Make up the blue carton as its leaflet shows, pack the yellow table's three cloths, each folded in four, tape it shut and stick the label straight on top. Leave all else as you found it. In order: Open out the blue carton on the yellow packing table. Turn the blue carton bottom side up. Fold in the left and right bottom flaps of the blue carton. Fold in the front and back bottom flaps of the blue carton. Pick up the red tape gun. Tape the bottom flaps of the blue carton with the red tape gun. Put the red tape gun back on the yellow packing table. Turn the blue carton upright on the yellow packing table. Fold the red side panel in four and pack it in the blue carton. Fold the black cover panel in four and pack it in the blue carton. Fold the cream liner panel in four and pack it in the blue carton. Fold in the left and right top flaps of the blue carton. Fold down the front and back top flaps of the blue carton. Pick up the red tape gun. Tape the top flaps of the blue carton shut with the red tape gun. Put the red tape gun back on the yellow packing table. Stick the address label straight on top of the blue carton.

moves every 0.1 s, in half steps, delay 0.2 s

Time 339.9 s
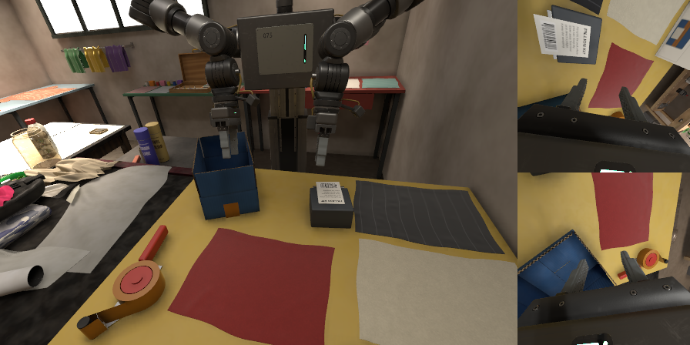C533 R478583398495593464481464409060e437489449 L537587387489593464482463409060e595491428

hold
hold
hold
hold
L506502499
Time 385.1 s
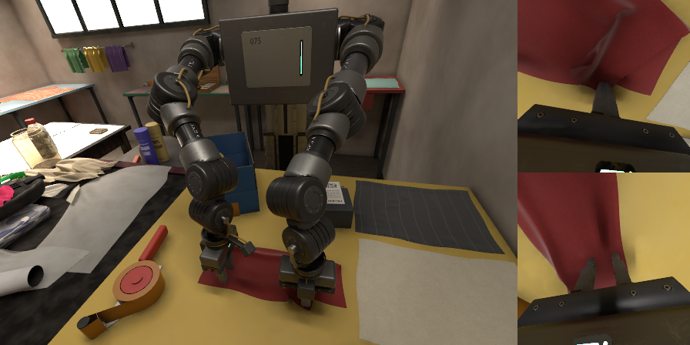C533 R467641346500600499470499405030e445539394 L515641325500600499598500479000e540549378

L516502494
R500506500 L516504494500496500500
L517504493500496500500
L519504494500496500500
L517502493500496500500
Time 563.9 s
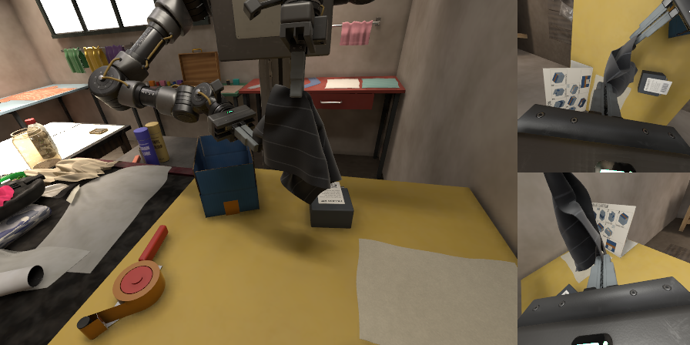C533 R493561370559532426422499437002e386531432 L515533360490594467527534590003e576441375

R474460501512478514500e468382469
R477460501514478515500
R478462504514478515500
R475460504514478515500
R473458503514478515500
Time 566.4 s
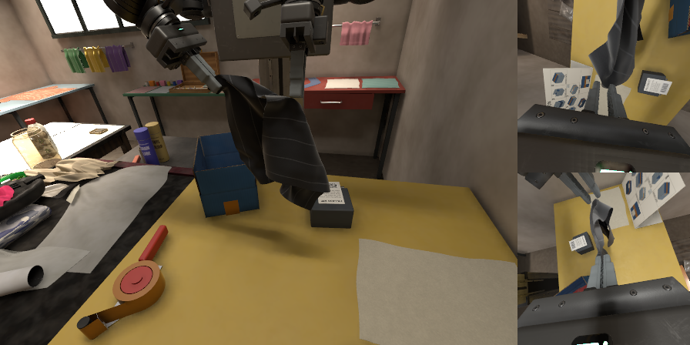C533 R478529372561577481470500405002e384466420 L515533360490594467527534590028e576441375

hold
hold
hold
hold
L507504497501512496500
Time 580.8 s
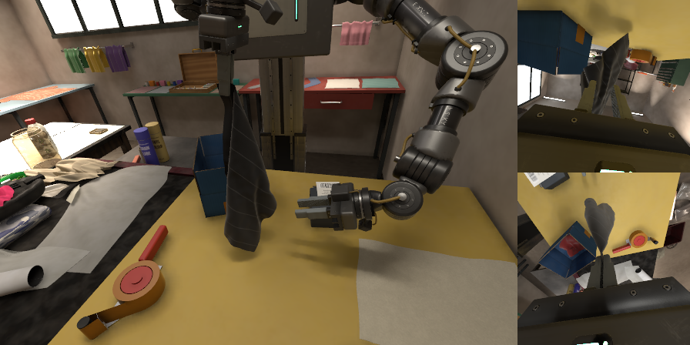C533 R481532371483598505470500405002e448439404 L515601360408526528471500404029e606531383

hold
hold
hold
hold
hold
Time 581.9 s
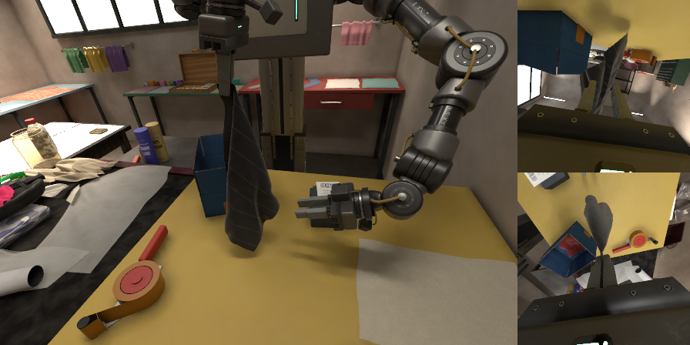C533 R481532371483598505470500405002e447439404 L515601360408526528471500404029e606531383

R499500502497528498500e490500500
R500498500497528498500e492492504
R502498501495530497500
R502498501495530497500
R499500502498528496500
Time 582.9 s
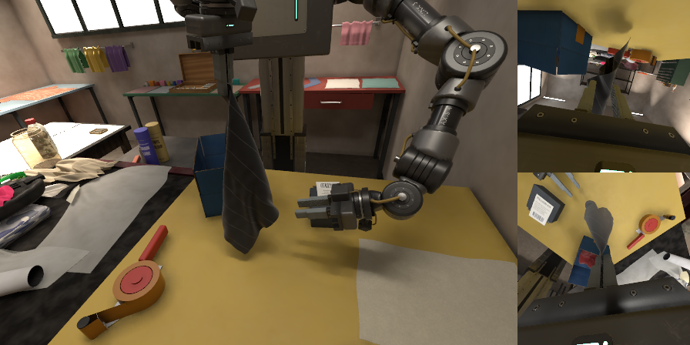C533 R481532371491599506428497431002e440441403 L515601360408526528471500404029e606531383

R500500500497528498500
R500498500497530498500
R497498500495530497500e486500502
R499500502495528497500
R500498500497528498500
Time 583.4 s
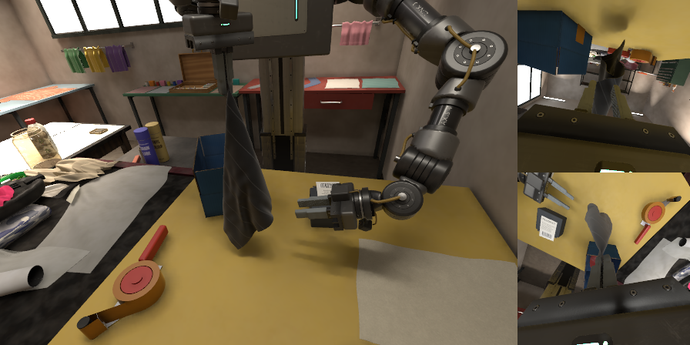C533 R481531371495600505412497452002e437443403 L515601360408526528471500404029e606531383

R502498501497528498500e493496503
R500500500497528498500e495488507
R500500500497528498500
R500498500497528498500
R500498500495528497500
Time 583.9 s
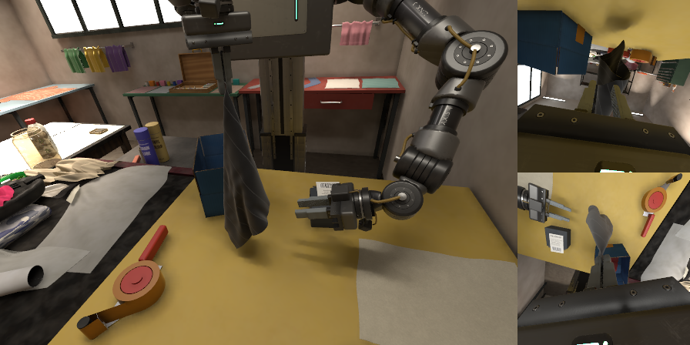C533 R481531371498600502403498475002e434441404 L515601360408526528471500404029e606531383

R498500499497528498500
R498500499498518499500
R500500500
hold
hold
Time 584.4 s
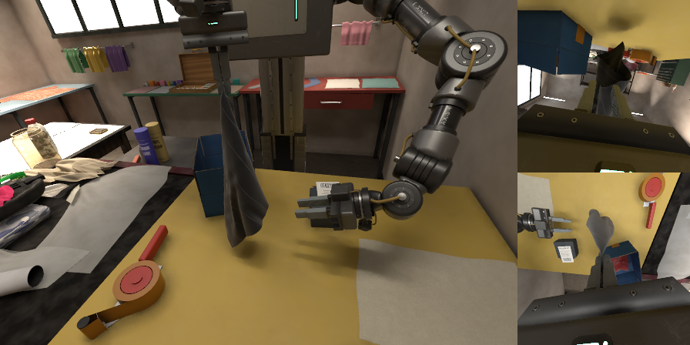C533 R481531370500600500400500495002e432443403 L515601360408526528471500404029e606531383

hold
hold
hold
R497500500
hold
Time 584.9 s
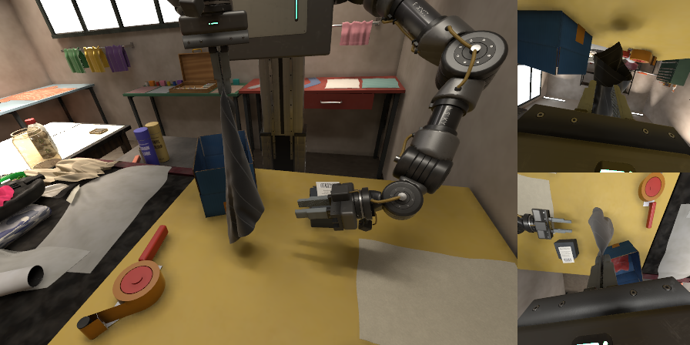C533 R481531371500600500400500495002e432443403 L515601360408526528471500404029e606531383

hold
R499500502
hold
hold
hold
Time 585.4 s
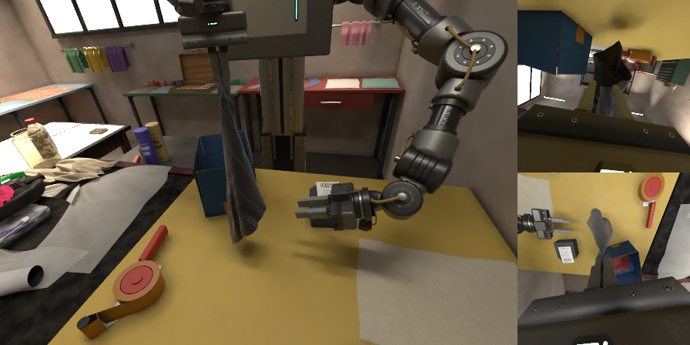C533 R480531371500600500400500495002e431443404 L515601360408526528471500404029e606531383

hold
hold
hold
hold
hold
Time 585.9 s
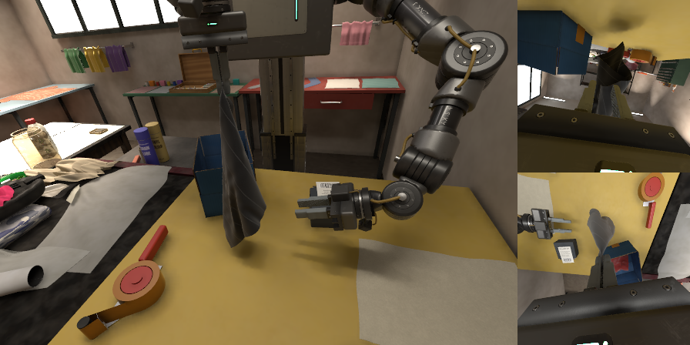C533 R480531371500600500400500495002e431443404 L515601360408526528471500404029e606531383

hold
hold
hold
hold
hold
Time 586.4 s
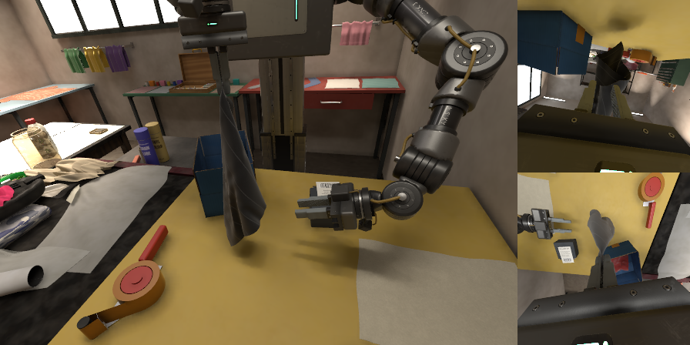C533 R480531371500600500400500495002e431443404 L515601360408526528471500404029e606531383

hold
hold
hold
hold
hold
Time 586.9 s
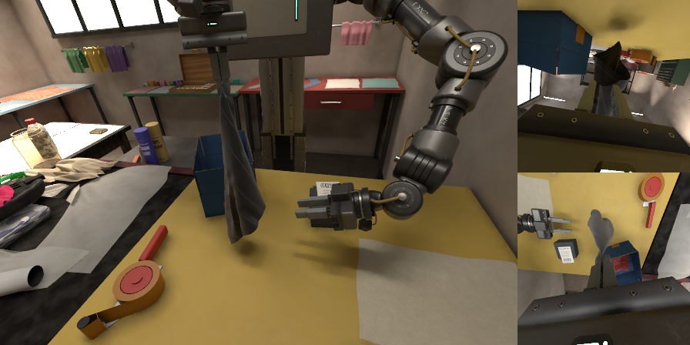C533 R480531371500600500400500495002e431443404 L515601360408526528471500404029e606531383

hold
hold
hold
hold
hold
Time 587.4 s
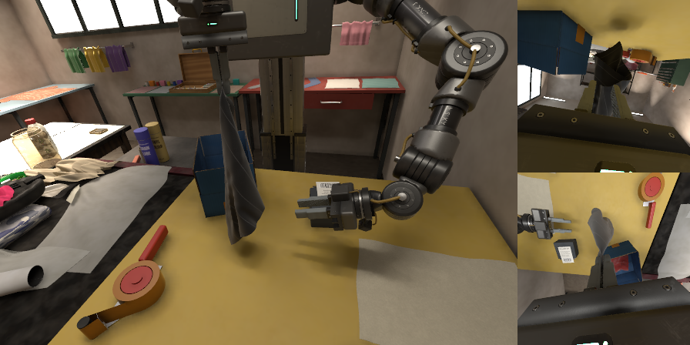C533 R480531371500600500400500495002e431443404 L515601360408526528471500404029e606531383

hold
hold
hold
hold
hold
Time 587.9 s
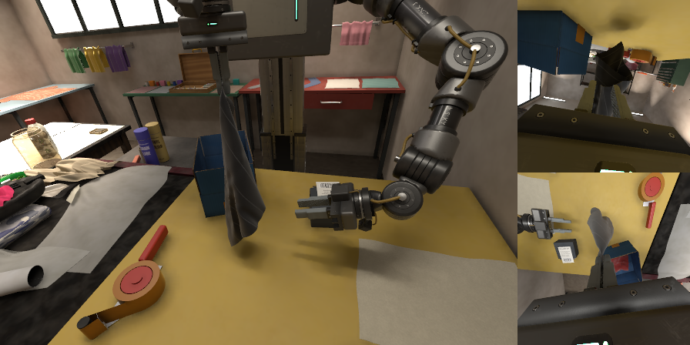C533 R480531371500600500400500495002e431443404 L515601360408526528471500404029e606531383

hold
hold
hold
hold
hold
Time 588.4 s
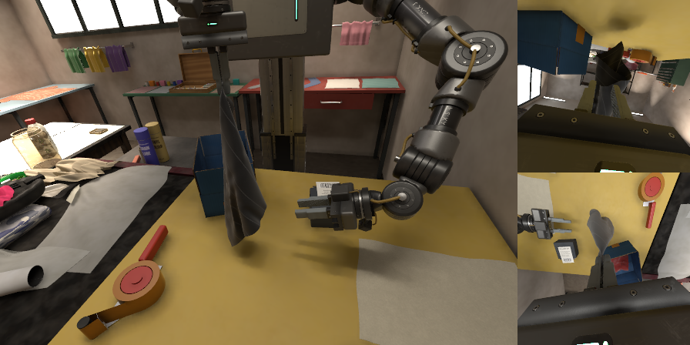C533 R480531371500600500400500495002e431443404 L515601360408526528471500404029e606531383

hold
R500498500500512500500 L500494503502498501505
R500498500500522500500 L500488503
R500500500500528500500 L502486504499496502500
R499500502500528500500 L499486504499496502497
R499500502500530500500 L499486504
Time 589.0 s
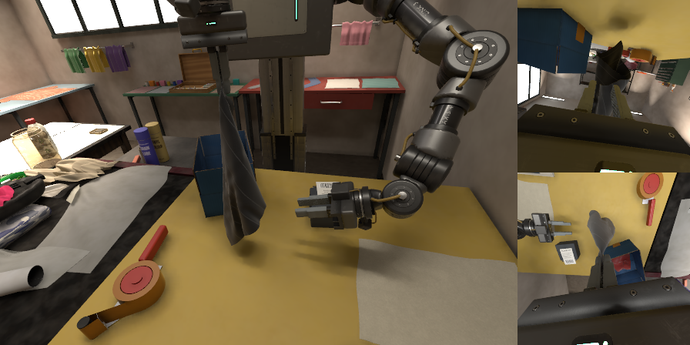C533 R481531371500600500400500505002e431443403 L515599360407526528472500404034e608530383

R500500500498528499500 L499486504502496501500
R500500500500528500500e500500500 L499486504502496501507
R500500500500528500500e504490505 L501488506500496503500
R500498500500528500500e507484507 L502486504499496502500
R502498501500528500500 L501486506
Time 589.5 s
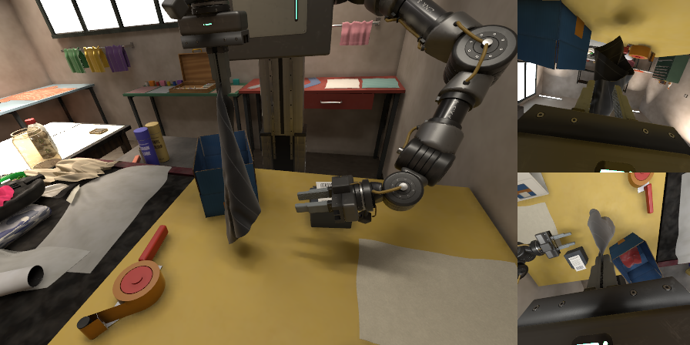C533 R480531371500600500405500530002e431444403 L515596362406524524475500403034e612529384

R500498503500528500500 L501486506500496500500
R500500500500528500500 L499488504502496501500
R498500499500530500500 L499488504502496501500
R500500500500530500500 L499486504
R500500500500528500500 L501486506499496502500
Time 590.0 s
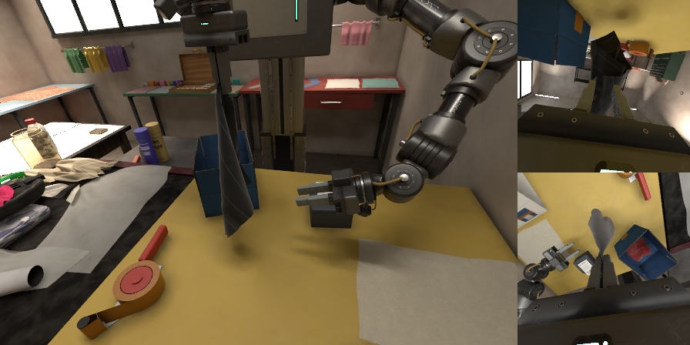C533 R481531371500600500415500552002e431444403 L515592363405524521478500402031e615528385

R499500502500526500500 L501486506
R499500502500528500500e500498500 L501486506500496503500
R499500502500528500500e505490503 L500486503502496501500
R500500500500528500500e505484506 L499488504502496501500
R502498501500528500500 L499486504500496500500
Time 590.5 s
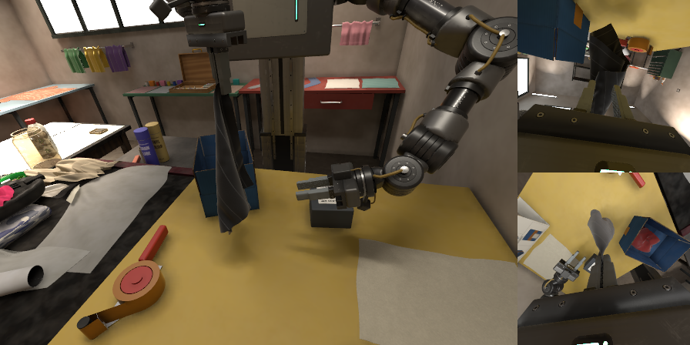C533 R480531371500600500431500572002e431444403 L515589364404522518481500402031e619526386

R500498500500530500500 L501486506499496502500
R500500500500528500500 L502486504499496502500
R500500500500528500500 L501486506
R500500500500528500500 L499486504502496501500
R500500500500530500500 L499486504502496501500
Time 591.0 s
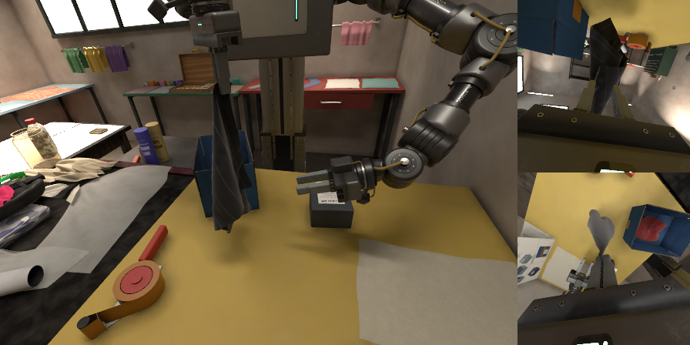C533 R481531371500600500451500587002e431444403 L516586365403522515485500401031e622525387

R499500502500528500500 L501488506502496501500
hold
R499500502500506500500
hold
hold
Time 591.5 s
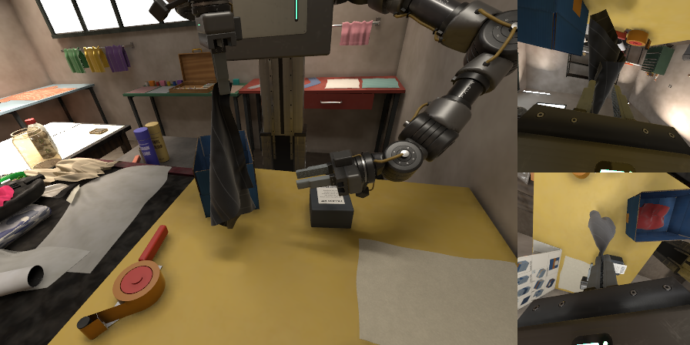C533 R481531371500600500469500595002e430445403 L516583366403521512488501401031e624524388

hold
R500498500 L500498500
hold
hold
hold
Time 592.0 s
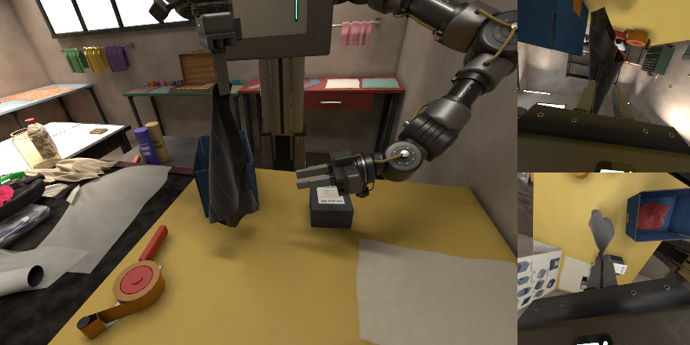C533 R480531371500600500469500595002e430445403 L516583366403521512487501401031e624524388

hold
hold
hold
hold
hold
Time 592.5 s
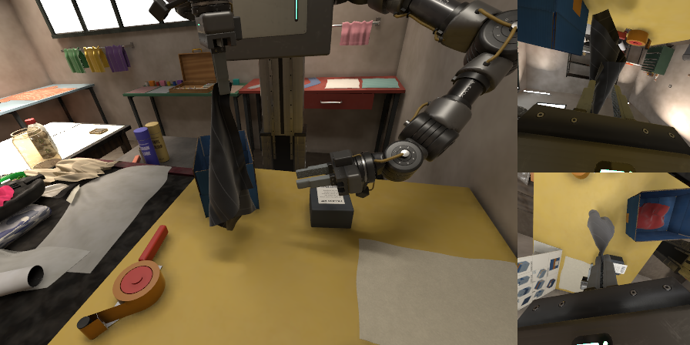C533 R480531371500600500469500595002e430445403 L516583366403521512487501401031e624524388

hold
hold
hold
hold
hold
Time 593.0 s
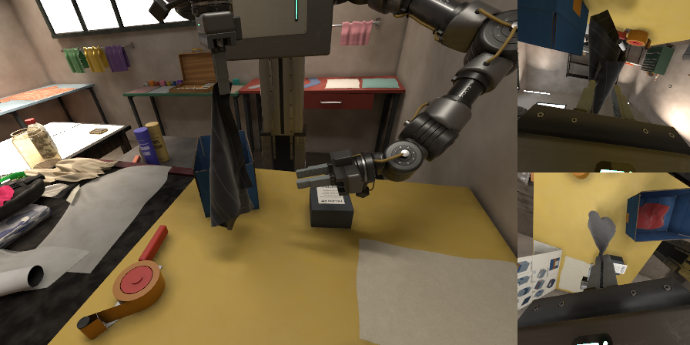C533 R481531371500600500469500595002e430445403 L516583366403521512487501401031e624524388

hold
hold
hold
hold
hold
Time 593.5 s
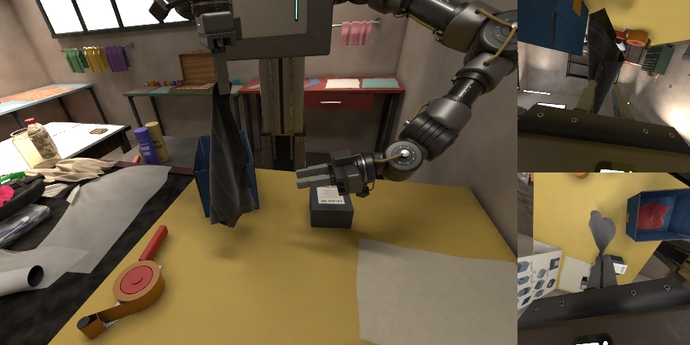C533 R481531371500600500469500595002e430445403 L516583366403521512487501401031e624524388

hold
hold
hold
hold
hold
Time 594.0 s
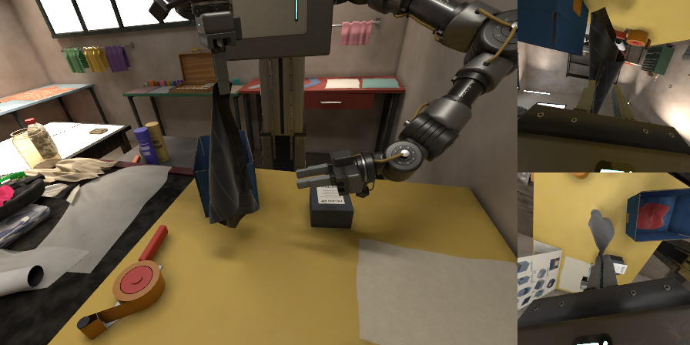C533 R481531371500600500469500595002e430445403 L516583366403521512487501401031e624524388

hold
hold
hold
hold
hold
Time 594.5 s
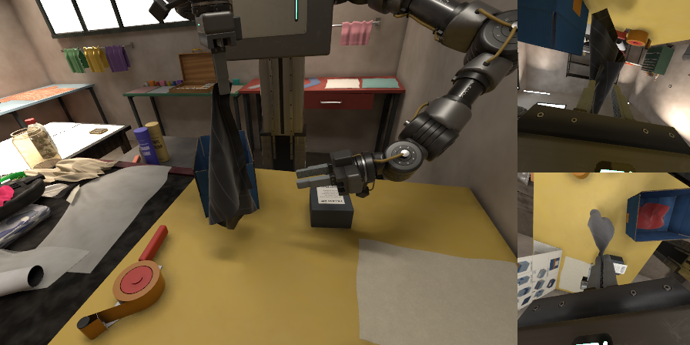C533 R481531371500600500469500595002e430445403 L516583366403521512487501401031e624524388

hold
hold
hold
hold
hold
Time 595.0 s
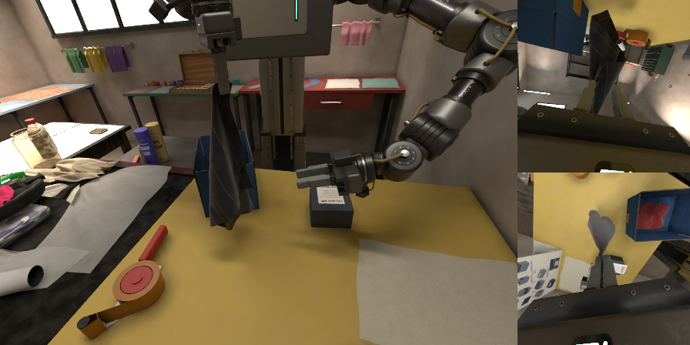C533 R481531371500600500469500595002e430445403 L516583366403521512487501401031e624524388

hold
hold
hold
hold
hold
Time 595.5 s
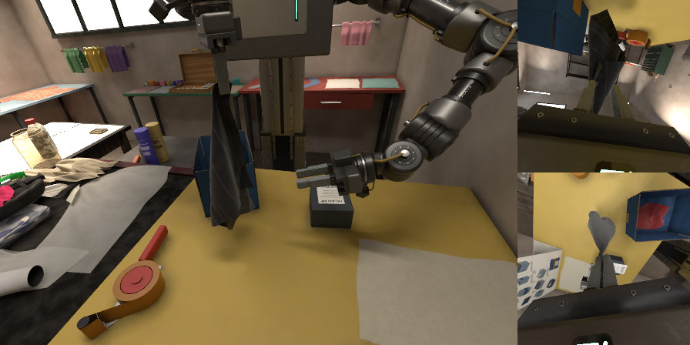C533 R481531371500600500469500595002e430445403 L516583366403521512487501401031e624524388

hold
hold
hold
hold
hold
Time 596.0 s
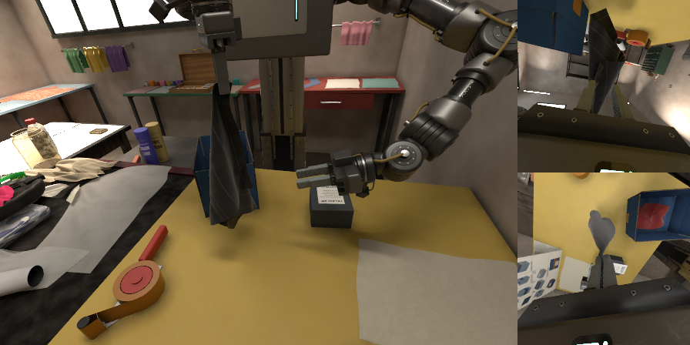C533 R481531371500600500469500595002e430445403 L516583366403521512487501401031e624524388

hold
hold
hold
hold
hold
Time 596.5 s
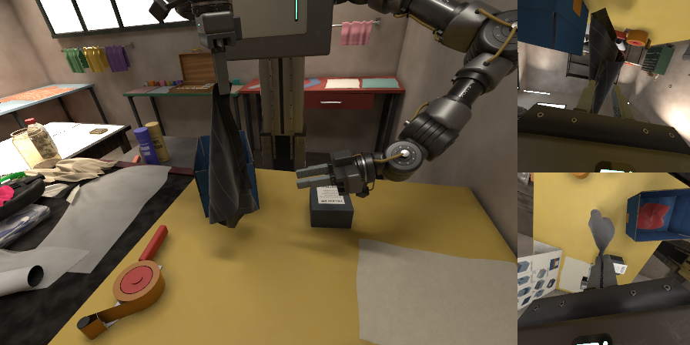C533 R481531371500600500469500595002e430445403 L516583366403521512487501401031e624524388

hold
hold
hold
hold
hold
hold
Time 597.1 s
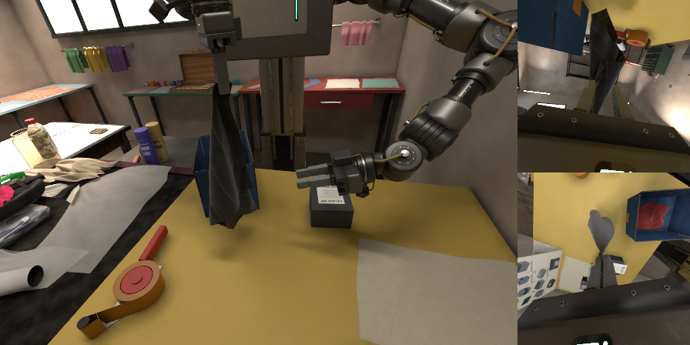C533 R481531371500600500469500595002e430445403 L516583366403521512487501401031e624524388

hold
hold
hold
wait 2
R500500500500512500500 L491502506500490500500
R500500500500522500500e505490503 L481502509500478500500
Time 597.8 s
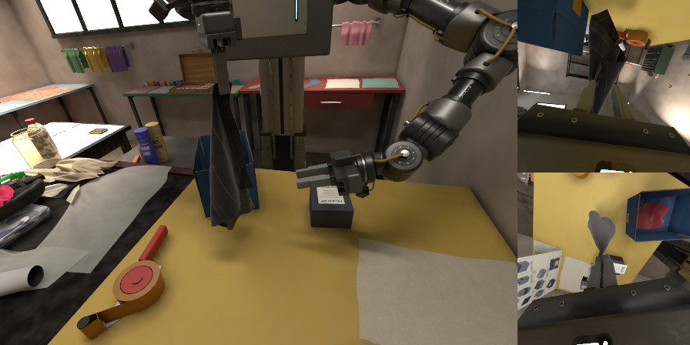C533 R481531371500600500469500595002e430445403 L516583366403521512487501401031e624524388

R500500500500528500500e507482507 L480502510500474500500
R500498503499528502500 L483502510500472500500
R500500503500528500500 L482502512500472500500
R500500500500528500500 L480502510500472500500
R498500499500528500500 L479502509500474500500
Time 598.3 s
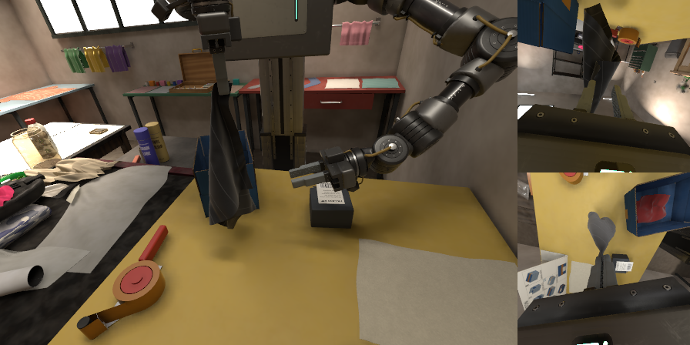C533 R481531371500600500489500599002e431443404 L511583368402521494506501400031e626530393

R498500499500528500500 L479502509500474500500
R500500500500528500500 L480502510497474500500
R500500503500528500500e500500500 L482502512499474502500e487534518
R500498503500528500500e502490504 L483502513500472500500e482536519
R500498500500528500500e505484506 L482502512500472500500
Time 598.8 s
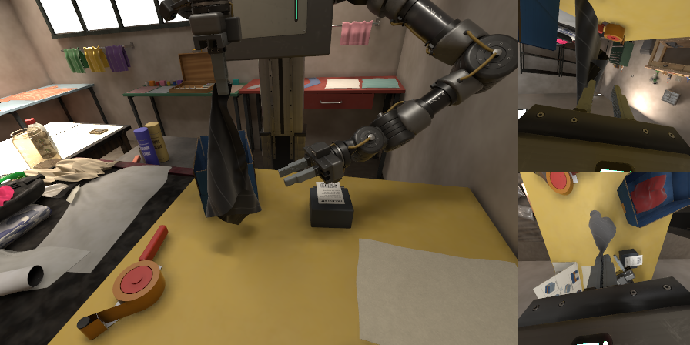C533 R481531371500600500516500599002e431444403 L506584370407521469531500405031e624538398

R500500500500528500500 L482504512500472500500
R499500502500526500500 L482502512500476500500
R500500500500518500500 L490500507500484500500
hold
R500500500
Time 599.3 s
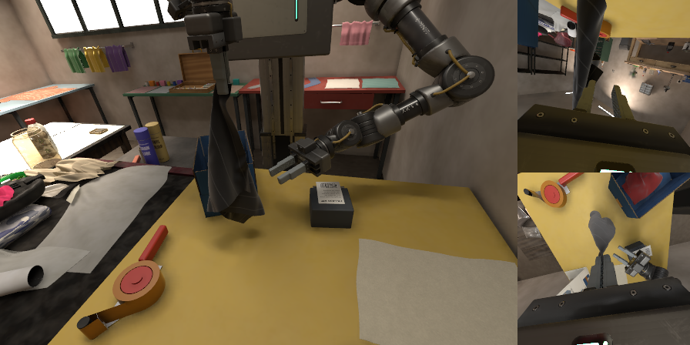C533 R481531371500600500536500593002e431443403 L502585373415521451550500413031e619547403

hold
hold
hold
hold
hold
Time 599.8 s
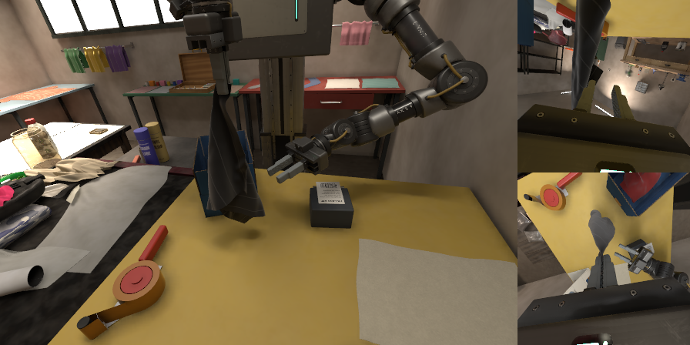C533 R481531371500600500538500593002e431443403 L502584373416521450551500414031e619548404

hold
hold
hold
hold
hold
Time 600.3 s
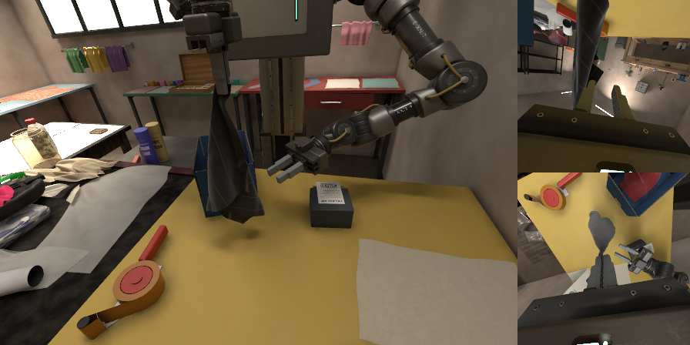C533 R481531371500600500538500593002e431443403 L502585373416521450551500414031e619548404

hold
hold
hold
hold
R500500500500488500500 L498502503500502500504
R500500500500478500500 L498502506
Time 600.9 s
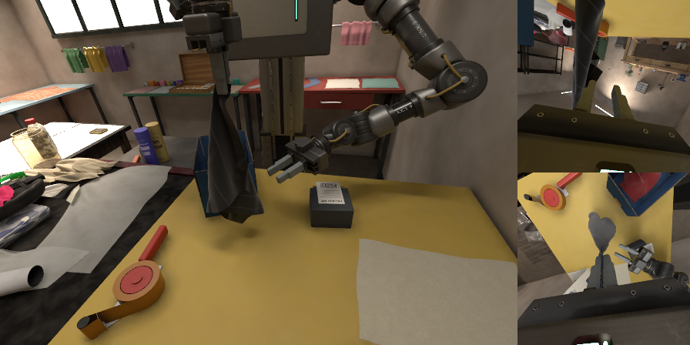C533 R481531371500600500538500593002e431443403 L502585373416521450551500414031e619548404

R500500500500474500500 L497500508500504500500
R500500500500472500500 L497500508501506498500
R500498500500472500500 L498500506501506498500
R500498500500472500500e504488505 L498500506
R500500500500472500500 L497500508500504500500
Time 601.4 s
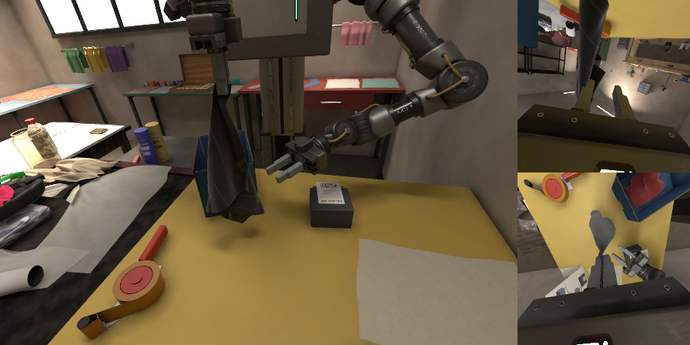C533 R480531371500600500519500598002e432442404 L501585374414521453548500412035e619547403

R499500502500470500500 L497500508500506500500
R499500502500470500500 L498502506500506500500
R500498500500472500500 L497500505500504500500
R500500500500472500500 L497502508501504498500
R500500500500472500500 L497500508501506498500
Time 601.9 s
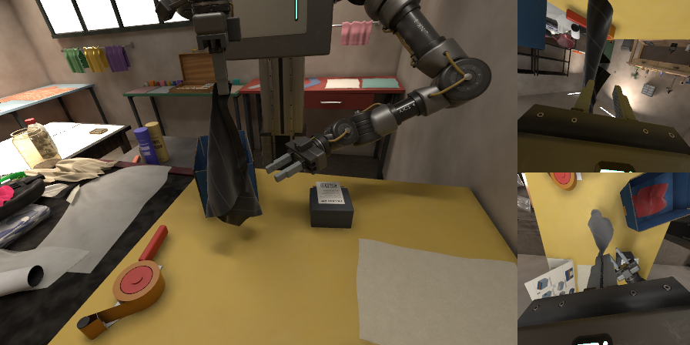C533 R480531371500600500493500600002e433440405 L501585376412522457544500410035e619546402

R499500502500472500500 L498500506
R499498502500472500500 L498500506498504499500
R500498500500472500500 L497502508498506499500
R500500500500472500500 L497500508500506500500
R500500500500472500500 L498500506501506498500
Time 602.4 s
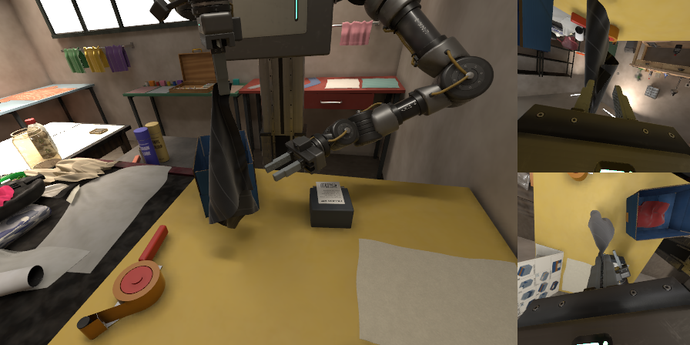C533 R480531371500600500469500595002e433439405 L500585378411523460541500409035e620545401

R502500501498472499500e504490505 L498500506
R502500501498472499500 L497502508500504500500
R499500502500472500500 L497502510500506500500
R500498500500472500500 L497500508500506500500
R498498499500472500500 L498500506501504498500
